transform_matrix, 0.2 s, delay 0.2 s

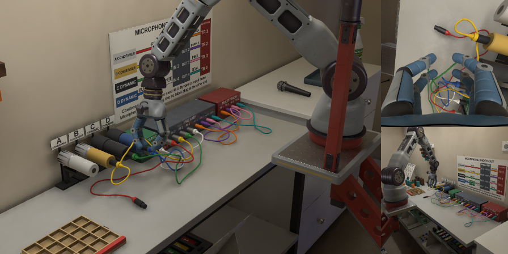R 673 318 165, -8 24 -97, 96 28 -1, 29, tips 19 -23 147, 18 23 147, -18 23 146, -18 -23 147. Base. Camera -308 1360 866, 56 -72 -41, -79 -62 0
matrix: -0.266 0.961 -0.076 0.673 0.931 0.276 0.238 0.318 0.249 -0.007 -0.968 0.165; gripper: 0.029; thumb: 0.019 -0.023 0.147; index: 0.018 0.023 0.147; middle: -0.018 0.023 0.146; ring: -0.018 -0.023 0.147
base: 0.000 0.000 0.000

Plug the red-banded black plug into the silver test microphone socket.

matrix: 0.373 0.925 0.075 0.660 0.905 -0.381 0.188 0.350 0.202 -0.002 -0.979 0.165; gripper: 0.030; middle: -0.018 0.024 0.146
